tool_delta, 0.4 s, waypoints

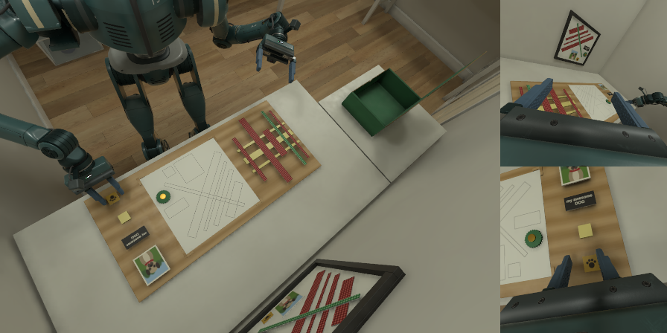R -330 742 158, 34 84 -43, -79 0 -62, 46. L 168 562 547, -7 7 -100, -97 -26 5, 110. Base. Camera 802, 14 93 35, 99 -15 0

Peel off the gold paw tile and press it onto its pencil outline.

R490509504498499501500 L500500500 B500500500
